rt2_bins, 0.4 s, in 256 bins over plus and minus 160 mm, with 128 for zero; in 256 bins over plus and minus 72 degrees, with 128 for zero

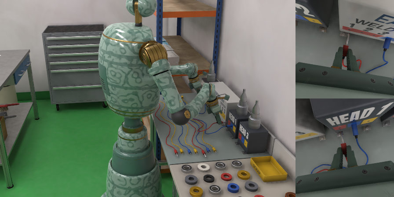R 450 -215 65, 35 -9 -93, -19 -98 2, 12. L 526 158 65, 35 -7 -93, -20 -98 -1, 12. Base. Camera -472 -1634 908, 30 87 -39, 94 -33 0

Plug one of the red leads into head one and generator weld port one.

0 145 124 125 129 128 127 254 146 124 125 128 128 128 255 128 128 128
